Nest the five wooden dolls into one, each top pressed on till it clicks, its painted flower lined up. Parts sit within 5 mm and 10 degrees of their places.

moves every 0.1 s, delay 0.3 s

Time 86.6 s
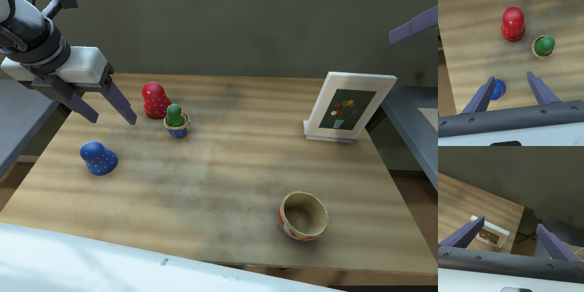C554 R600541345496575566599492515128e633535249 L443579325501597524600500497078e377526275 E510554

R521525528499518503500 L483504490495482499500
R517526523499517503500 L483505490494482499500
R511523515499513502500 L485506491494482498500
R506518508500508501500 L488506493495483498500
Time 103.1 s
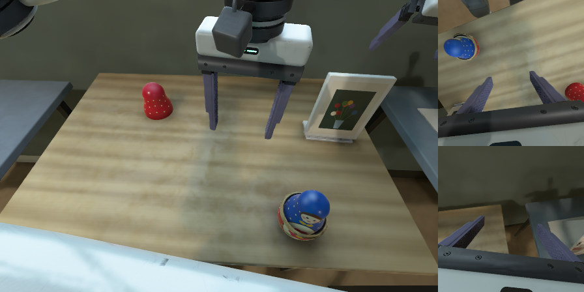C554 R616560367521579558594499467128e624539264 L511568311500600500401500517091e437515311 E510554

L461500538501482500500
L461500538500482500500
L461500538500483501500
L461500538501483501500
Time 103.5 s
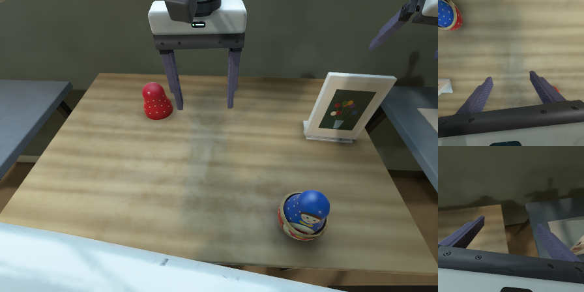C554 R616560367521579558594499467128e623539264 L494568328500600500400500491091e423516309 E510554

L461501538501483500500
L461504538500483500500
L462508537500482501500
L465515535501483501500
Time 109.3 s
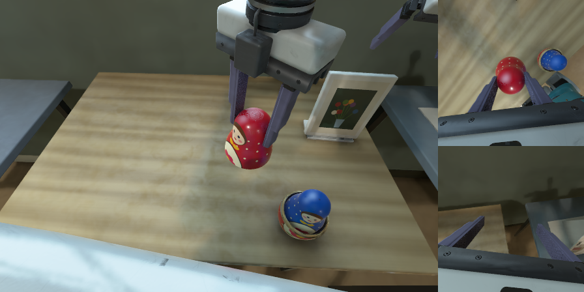C554 R616559367521579557594499467128e623539264 L519563303500600501574501433062e443503308 E510554

L526492475500481500500
L526494475500482499500
L526496475500482499500
L524498476500482500500
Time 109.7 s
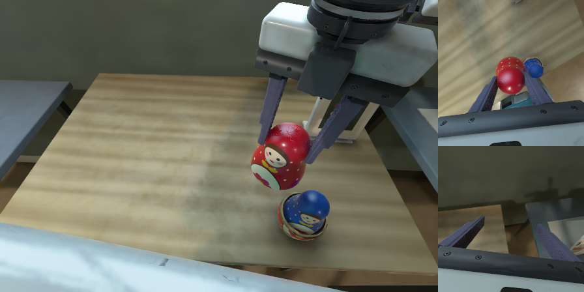C554 R616561367521579557594499467128e623539264 L531561292500600500590500456062e455498304 E510554

L521501480500483500500
L515506486500487499500
L508508493500492499500
L503505497500496500500
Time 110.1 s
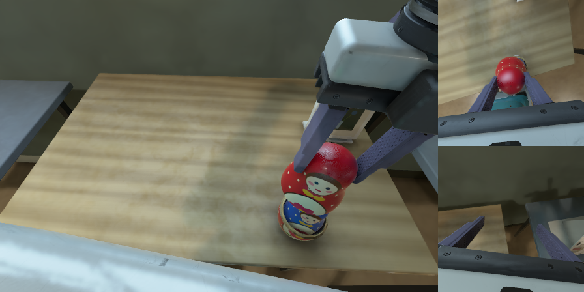C554 R616561367521579557594499467128e623539264 L542559281499600500598501482062e467493298 E510554

hold
L500500500
hold
L499501500
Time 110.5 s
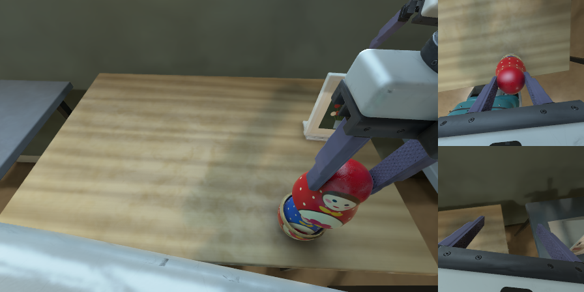C554 R616561367521579557594499467128e624539264 L545562278500600500600500493062e472493296 E510554

L500506500
L500513501
L500520500
L500524500
L500526500
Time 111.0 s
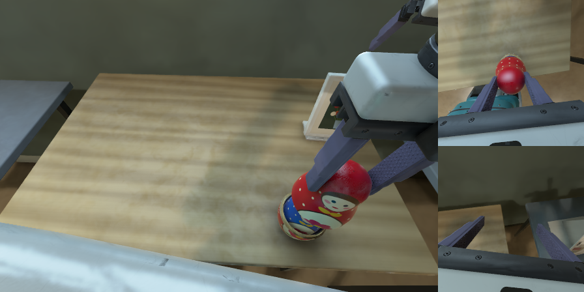C554 R616561367521579557594499467128e624539264 L545563278500600500600500493062e472493296 E510554

L500526500
L500521500
L499516500
L500511500
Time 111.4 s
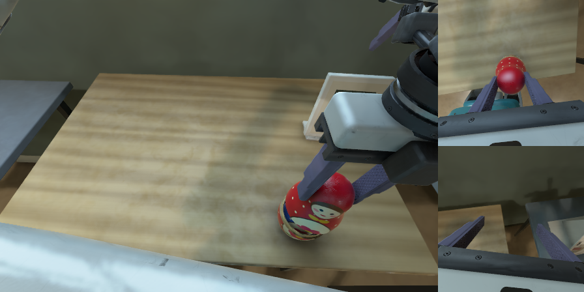C554 R616561367521579557594499467128e624539264 L545573279500600500600500493062e473497298 E510554

L500507500
L500506500
L500507500
L500509500
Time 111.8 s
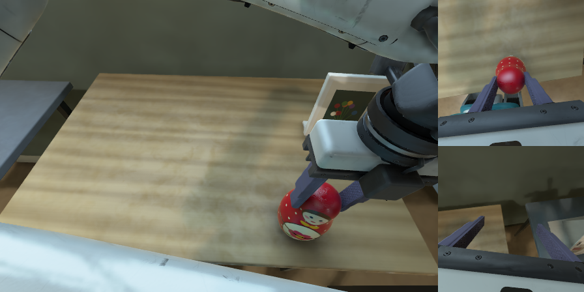C554 R616561367521579557594499467128e624539264 L545580279500600500600500493062e474500299 E510554

L500512500
L500513500
L500514500
hold
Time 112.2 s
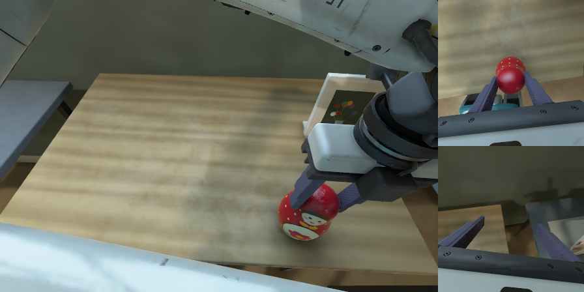C554 R616561367521579558594499467128e624539264 L545582279500600500600500493062e474501300 E510554

hold
L500510500
L500507500
L500503500
L500499500
L500495500
L500492500
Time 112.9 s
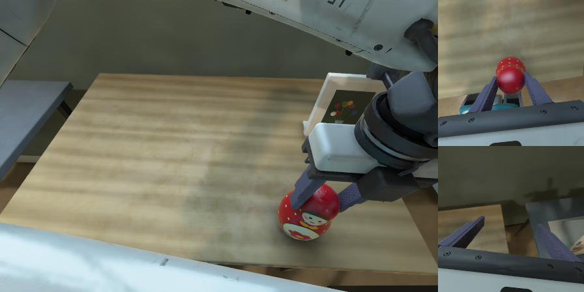C554 R616561367521579557594499467128e624539264 L545582279500600500600500493062e474500300 E510554

L500492500
L500494500
L500496501
hold
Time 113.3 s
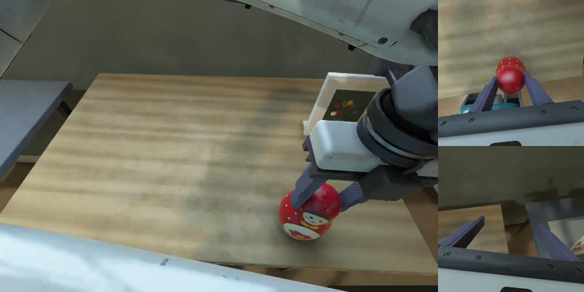C554 R616560367521579557594499467128e623539264 L545580278500600500600500493062e474500299 E510554

L500499500
hold
hold
L500502499
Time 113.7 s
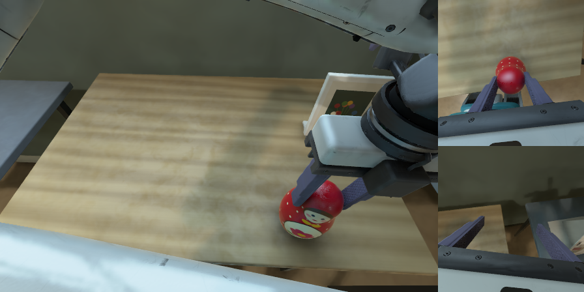C554 R616561367521579557594499467128e623539264 L545578279500600500600500493062e474499299 E510554

L500505499
L499506500
L500505500
L500503500
L500501500
hold
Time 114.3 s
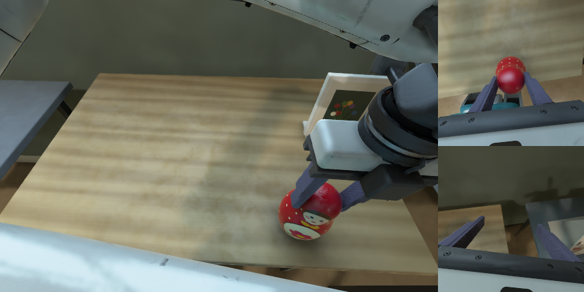C554 R616561367521579557594499467128e623539264 L545580278500600500600500493062e474500299 E510554

hold
L500500500500500500529
hold
hold
hold
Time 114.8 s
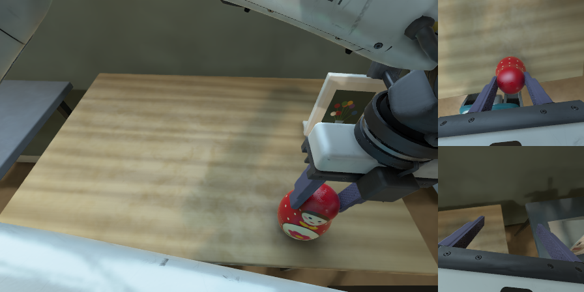C554 R616561367521579557594499467128e623539264 L545581279500600500600500493062e474500299 E510554

hold
hold
hold
hold
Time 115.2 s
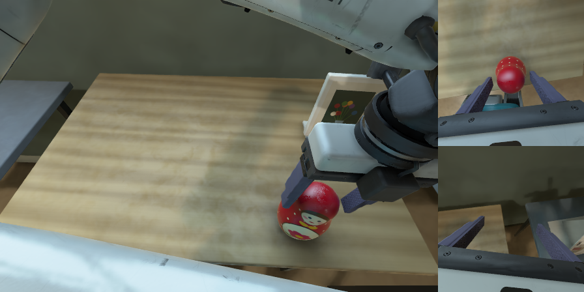C554 R616561367521579557594499467128e623539264 L545581279500600500600500493091e474500299 E510554

L500492500500500500537
L500481500
L500470500
L500463500
L500458500
L500456500
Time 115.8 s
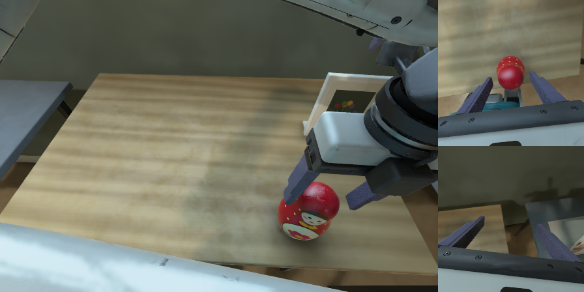C554 R616561367521579557594499467128e623539264 L545576279500600500600500493091e473498299 E510554

L500457500
L500461500
L500470500
L500480500
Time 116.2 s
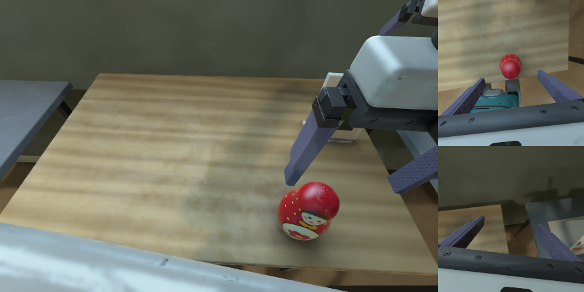C554 R616561367521579557594499467128e624539264 L545557278500600500600500493128e472492296 E510554

L500490500
hold
L500500500
hold
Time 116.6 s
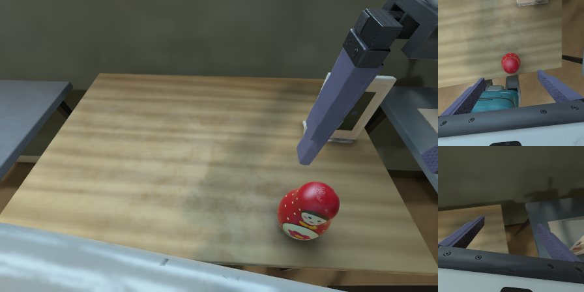C554 R616561367521579557594499467128e623539264 L545545278500600500600500493128e471487292 E510554

hold
hold
hold
hold
